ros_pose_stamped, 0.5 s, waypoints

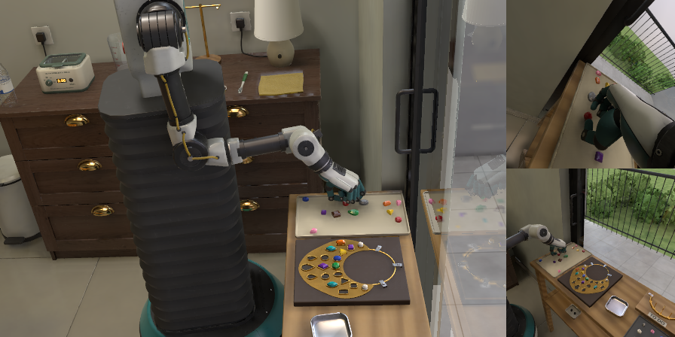R 440 -288 11, 0 0 -100, 95 -33 0, 10, tips 17 29 106, 18 65 108, 6 43 74, -10 40 66, -21 39 59. Base. Camera 147 -1714 1086, 3 84 -54, 99 -10 -10
pose: {position: {x: 0.4402, y: -0.2884, z: 0.0111}, orientation: {x: -0.814, y: -0.580, z: 0.003, w: 0.001}}
gripper: {position: 0.0104}
thumb: {thumb_x: 0.0174, thumb_y: 0.0289, thumb_z: 0.1063}
index: {index_x: 0.0178, index_y: 0.0654, index_z: 0.1080}
middle: {middle_x: 0.0060, middle_y: 0.0431, middle_z: 0.0741}
ring: {ring_x: -0.0100, ring_y: 0.0402, ring_z: 0.0661}
little: {little_x: -0.0211, little_y: 0.0394, little_z: 0.0593}
base: {forward: 0.0000, left: 0.0000, turn_left: 0.000}

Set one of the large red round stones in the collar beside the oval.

pose: {position: {x: 0.4393, y: -0.2895, z: 0.0047}, orientation: {x: -0.817, y: -0.577, z: 0.002, w: 0.001}}
thumb: {thumb_x: 0.0178, thumb_y: 0.0290, thumb_z: 0.1067}
index: {index_x: 0.0177, index_y: 0.0655, index_z: 0.1080}
middle: {middle_x: 0.0057, middle_y: 0.0432, middle_z: 0.0736}
ring: {ring_x: -0.0100, ring_y: 0.0401, ring_z: 0.0653}
little: {little_x: -0.0216, little_y: 0.0394, little_z: 0.0596}
base: {forward: -0.0001, left: -0.0001, turn_left: 0.000}
